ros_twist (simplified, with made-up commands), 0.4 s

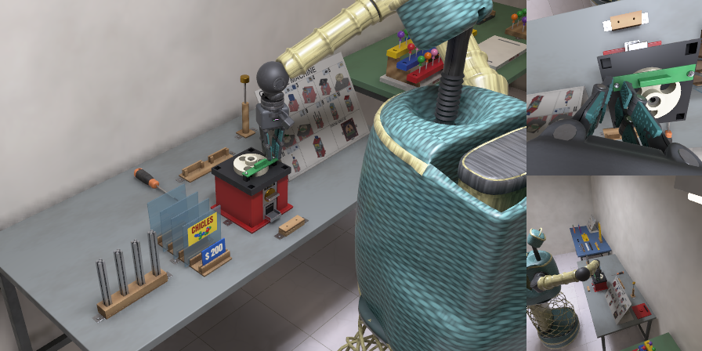R 624 12 185, 3 -1 -100, 27 96 0, 16. Base. Camera -712 978 1191, 68 -48 -55, -58 -82 0

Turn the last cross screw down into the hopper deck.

twist: {linear: {x: -0.003, y: 0.021, z: -0.003}, angular: {x: -0.01, y: 0.00, z: 1.61}}
gripper: {position: 0.000}
cmd_vel: {linear: {x: 0.000, y: 0.000}, angular: {z: 0.000}}
